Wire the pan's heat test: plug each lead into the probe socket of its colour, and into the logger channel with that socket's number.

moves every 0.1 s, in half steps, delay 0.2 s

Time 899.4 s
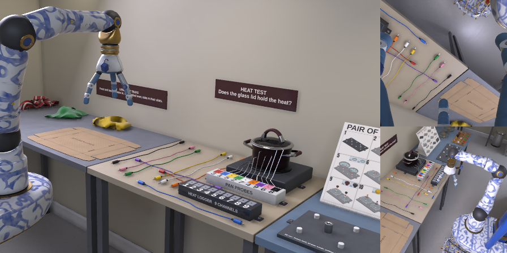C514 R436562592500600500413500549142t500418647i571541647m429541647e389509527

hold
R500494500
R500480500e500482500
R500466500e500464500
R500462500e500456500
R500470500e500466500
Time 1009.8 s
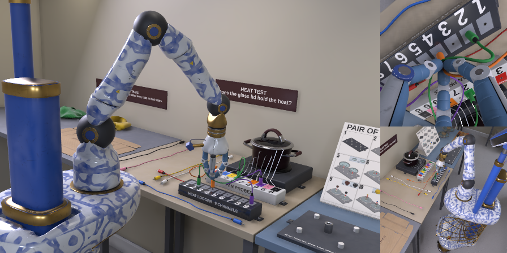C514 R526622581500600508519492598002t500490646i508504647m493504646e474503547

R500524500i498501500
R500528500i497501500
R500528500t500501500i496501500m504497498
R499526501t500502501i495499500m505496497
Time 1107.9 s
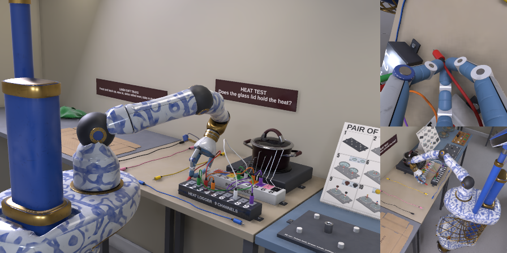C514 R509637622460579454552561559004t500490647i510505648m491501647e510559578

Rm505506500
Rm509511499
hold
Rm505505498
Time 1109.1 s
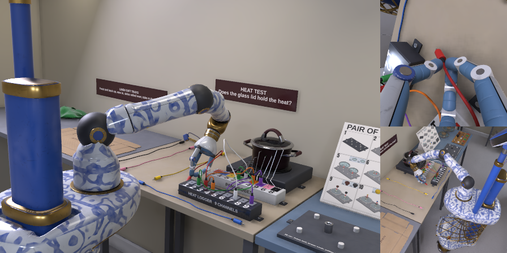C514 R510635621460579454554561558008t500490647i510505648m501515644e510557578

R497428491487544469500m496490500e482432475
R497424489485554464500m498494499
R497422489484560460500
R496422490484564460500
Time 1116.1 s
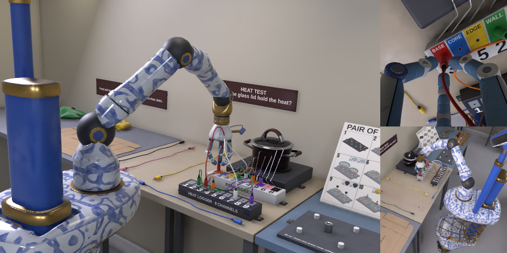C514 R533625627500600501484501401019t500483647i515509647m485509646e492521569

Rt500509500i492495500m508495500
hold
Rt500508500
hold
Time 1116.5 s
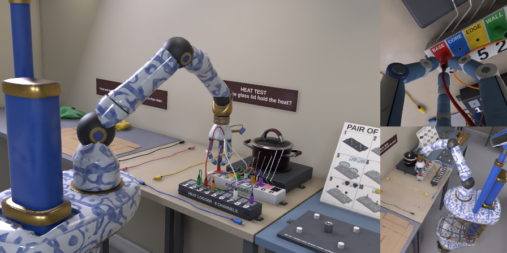C514 R533625627500600501484501401008t500489647i511506648m490506647e492521569

Rt500502499i496498498m504498499
Rt500504499i495498497m506496498
Rt500505498i493497495m507495497
Rt500506498i492497495m508495497
Rt500507497i491496494m509494495
Rt500507496i489496494m510494494
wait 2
R501506499
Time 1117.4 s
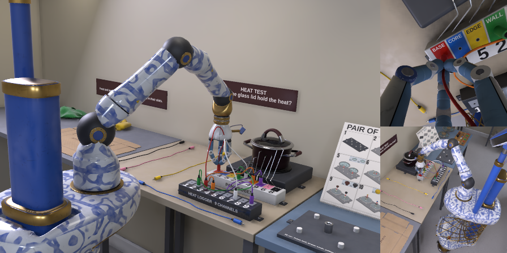C514 R533625627500600501484501401002t500492647i508505647m492505647e492521569

R501514499
R500522500497500500500t500501500i499499500m501499499
R500530500i498498500
R501526499i497498500m502499499
R500512497t500502499i495497500m504498499
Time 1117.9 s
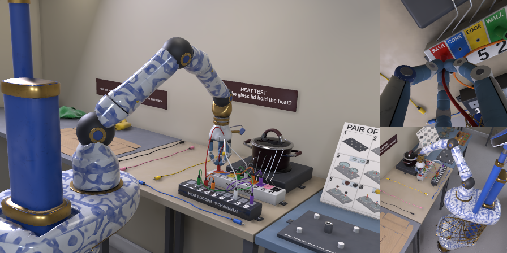C514 R533626627500600501484501401003t500491647i508505647m492504647e492521569

R501504499t500503499i494496500e506502492
R501496499t500504498i493496498m506498499e503500492
hold
R500498500
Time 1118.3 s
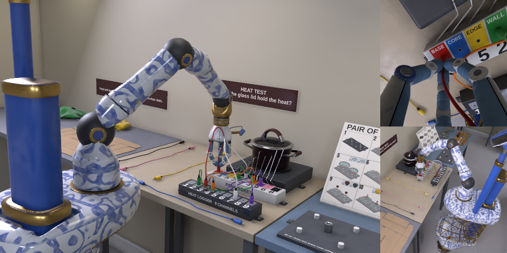C514 R533626626500600500484500401003t500490647i507504649m491504648e493522569

Rt500503499i500500497m504499498
R500500500t500504498i503502498m506499496
Rt500500499i501500498m501500498
Rt500495499i504502499m497503498
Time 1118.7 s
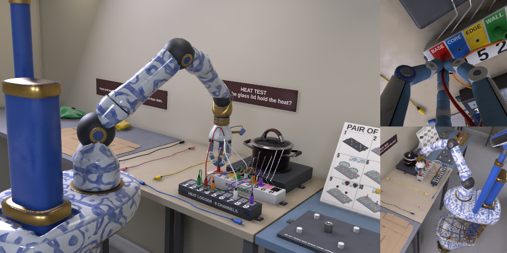C514 R533626627500600500484500401003t500491647i508505648m491505648e493522569

R501498499t500493499i503502499m496503498
R500490500i503502500m496503499
R500478500500498500500t500498500m498501500
R497460500500494500500m499500501
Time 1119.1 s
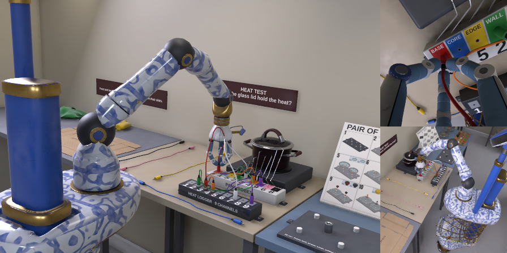C514 R534626626500600500484500401011t500486646i511506646m489507646e493521569

R494442500500486500500t500501501
R489424500500470500500
R482412501500450500500t500501500m501499500
R474408502500434500500e475470468
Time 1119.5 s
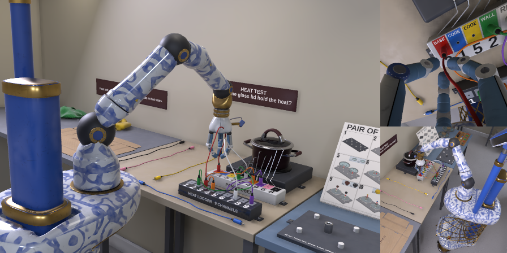C514 R532613627501600500496500400014t500485647i513507646m487508646e489516566

R469410502500424500500e475472468
R455424502500420500500e470472471
R439444503500418500500e467472476
R425478502499418499500e469476479
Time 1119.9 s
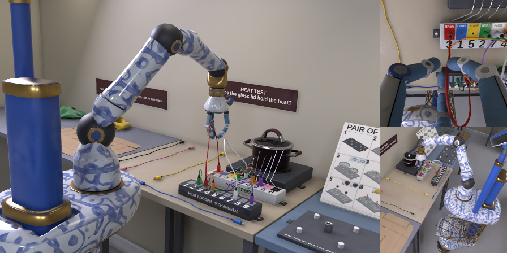C514 R525595627502600501547500412012t500486646i513507646m488507646e482510560

R418510503497420500500
R418538503499420501500
R424556504500420500500
R428568502500420500500e511506497
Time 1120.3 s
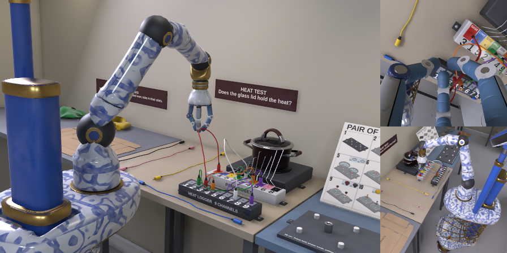C514 R508595627502600501589499454012t500486646i513507647m488507646e476505556

R431574502500420500500e524514502
R432576501500420500500e528518509
R432574501499420499500e528522518
R433574502499422499500
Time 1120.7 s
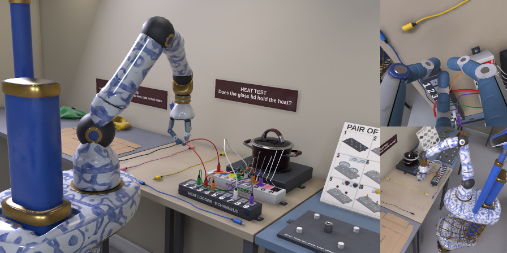C514 R495609628502600502600497504012t500486646i513507647m488507646e478506556

R439572503500424500500
R452566502500434500500
R467558501500446500500
R484542501500464500500e525526518
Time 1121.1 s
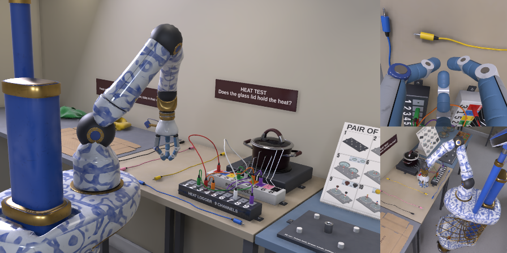C514 R481626628503600502579496562012t500486646i513507647m488507646e485513563

R496526498500480500500
R499512499500492500500
hold
hold
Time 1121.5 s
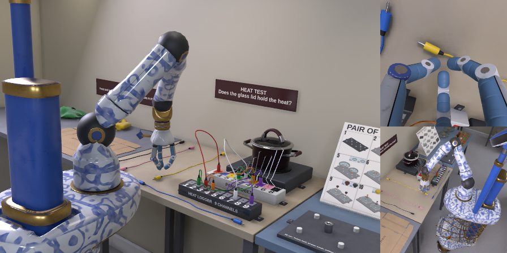C514 R479633628502600502566496575012t500486646i513507647m488507646e489517566

hold
hold
hold
hold
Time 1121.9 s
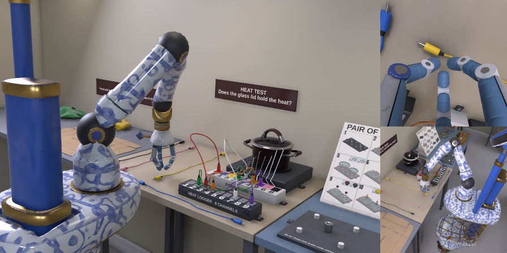C514 R479633628503600502566496575012t500486646i513507647m488507646e489517566

hold
Rt500481500i504502500m495503500
Rt500480500
Rt500479500
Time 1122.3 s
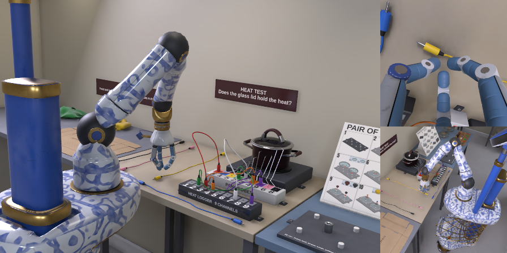C514 R479633628503600503566496575013t500486646i513507647m488507646e489517566

Rt500480500i502501500
hold
hold
hold
